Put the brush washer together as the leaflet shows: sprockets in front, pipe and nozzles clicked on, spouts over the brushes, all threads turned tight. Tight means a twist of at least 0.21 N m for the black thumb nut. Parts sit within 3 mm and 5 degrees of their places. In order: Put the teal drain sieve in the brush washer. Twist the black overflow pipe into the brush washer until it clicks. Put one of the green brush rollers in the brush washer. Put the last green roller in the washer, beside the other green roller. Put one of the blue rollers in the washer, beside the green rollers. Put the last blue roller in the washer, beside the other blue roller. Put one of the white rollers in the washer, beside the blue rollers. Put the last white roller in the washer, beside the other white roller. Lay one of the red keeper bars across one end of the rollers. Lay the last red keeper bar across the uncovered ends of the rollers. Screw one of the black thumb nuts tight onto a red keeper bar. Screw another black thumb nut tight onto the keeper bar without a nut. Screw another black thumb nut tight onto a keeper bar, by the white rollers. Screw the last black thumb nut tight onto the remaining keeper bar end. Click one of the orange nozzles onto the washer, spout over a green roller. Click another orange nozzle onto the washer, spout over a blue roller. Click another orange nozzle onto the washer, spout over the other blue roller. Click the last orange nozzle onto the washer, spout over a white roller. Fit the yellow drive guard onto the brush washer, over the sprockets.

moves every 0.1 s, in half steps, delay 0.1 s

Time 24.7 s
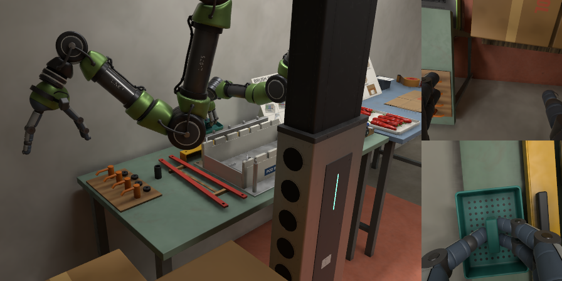C523 R496648671505593537564525427008t500488643i512513646m488513646e570591577 L402594472500600500424500434126t500575645i512426647m488426647e484591490

R566388396512500512500
R575416380t500525487i500477489
R582450368495500498500
R587480362487500490500
R588510360480500485500
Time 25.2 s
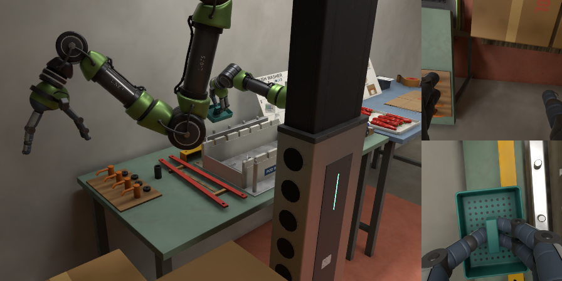C523 R510629649500591542563533429008t500488643i512513646m488513646e591593559 L402594472500600500424500434126t500575645i512426647m488426647e483591490

R587534362478502481500
R582550370478502481500
R576558378479502482500
R570562391483500484500
R562562405486500487500
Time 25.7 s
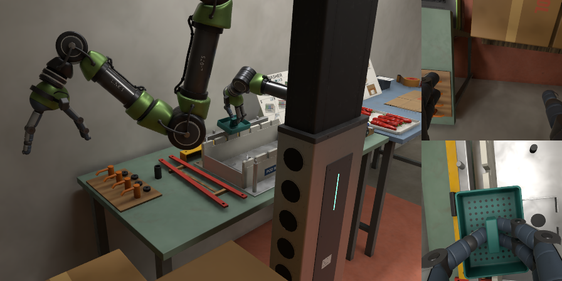C523 R526637623511595529565516426008t500488643i512513646m488513646e609589551 L402594472500600500424500434126t500575645i512426647m488426647e483591490

R551558420489500491500
R542552435492500492500t500524488
R530546452
R520540470
R512528483
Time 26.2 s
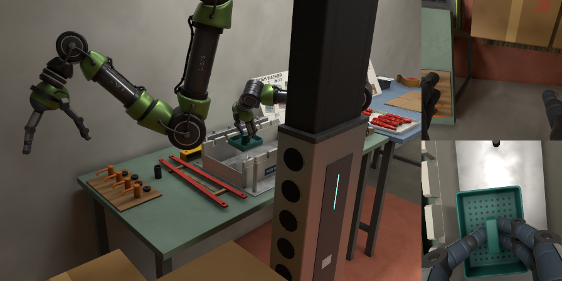C523 R535648608516596524566508425008t500488644i512513646m488513646e618586551 L402594472500600500424500434126t500575645i512426647m488426647e483591490

hold
hold
Rt500523488i500478489
hold
hold
R502516501496502498500
